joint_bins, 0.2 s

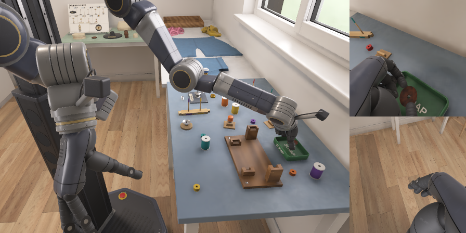R joints -77 39 86 141 -54 -97 64, 348 -275 254, 52 20 -83, -15 -94 -32, 96, tips 15 -12 123, 21 106 124, 4 106 125, -13 107 122, -28 104 102. L joints -5 49 5 27 -47 -67 114, 669 293 35, 32 1 -95, 2 -100 0, 16, tips 17 -25 107, 17 -67 108, 6 -44 66, -10 -42 59, -21 -41 54. Torso joints 652. Base. Camera 533 -447 591, -33 75 -57, 92 40 -1

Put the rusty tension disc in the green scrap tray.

128 128 128 128 128 128 128 255 128 128 128 128 128 128 128 128 128 128 128 128 128 128 128 129 132 127 114 126 133 136 2 128 129 127 128 127 128 128 128 127 128 128 128 128 128 127 128 128 128 128
